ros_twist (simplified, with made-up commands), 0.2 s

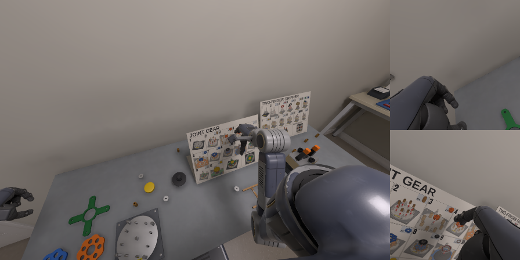R 399 -356 252, 16 -6 -99, 92 -35 17, 96, tips 15 -11 123, 24 103 125, 7 105 125, -10 41 66, -21 39 59. L 405 440 252, 17 3 -99, -97 -18 -17, 14, tips 15 -26 124, 15 -68 125, 7 -43 74, -10 -40 66, -22 -39 59. Base. Head -20 46. Camera 108 -27 726, 65 -24 -72, -34 -94 0

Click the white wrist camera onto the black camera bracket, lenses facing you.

right_twist: {linear: {x: -0.021, y: 0.188, z: 0.001}, angular: {x: -0.01, y: -0.01, z: -0.42}}
right_gripper: {position: 0.096}
right_thumb: {thumb_x: 0.000, thumb_y: 0.000, thumb_z: 0.000}
right_index: {index_x: 0.000, index_y: 0.000, index_z: 0.000}
right_middle: {middle_x: 0.000, middle_y: 0.000, middle_z: 0.000}
right_ring: {ring_x: 0.000, ring_y: 0.000, ring_z: 0.000}
right_little: {little_x: 0.000, little_y: 0.000, little_z: 0.000}
left_twist: {linear: {x: 0.000, y: 0.002, z: -0.001}, angular: {x: 0.00, y: 0.00, z: 0.00}}
left_gripper: {position: 0.014}
left_thumb: {thumb_x: 0.000, thumb_y: 0.000, thumb_z: 0.000}
left_index: {index_x: 0.000, index_y: 0.000, index_z: 0.000}
left_middle: {middle_x: 0.000, middle_y: 0.000, middle_z: 0.000}
left_ring: {ring_x: 0.000, ring_y: 0.000, ring_z: 0.000}
left_little: {little_x: 0.000, little_y: 0.000, little_z: 0.000}
cmd_vel: {linear: {x: 0.000, y: 0.000}, angular: {z: 0.00}}
head: {pan: 0.00, tilt: 0.00}
